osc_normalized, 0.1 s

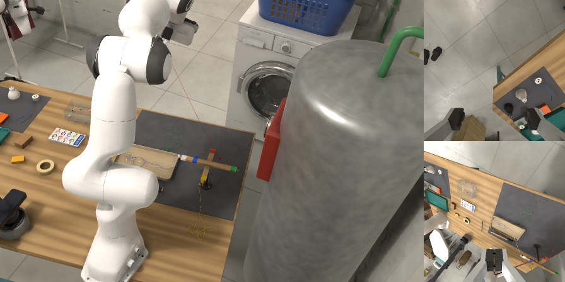R 681 -235 363, -26 29 -92, 33 -87 -37, 1. L 722 419 227, 6 -2 -100, -62 -79 -2, 80. Camera -525 -776 1218, 68 17 -72, 32 -95 7

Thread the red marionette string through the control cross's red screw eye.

[0.009, 0.021, 0.015, 0.000, 0.000, 0.000, 1.00, 0.000, 0.000, 0.000, 0.000, 0.000, 0.000, -1.00]
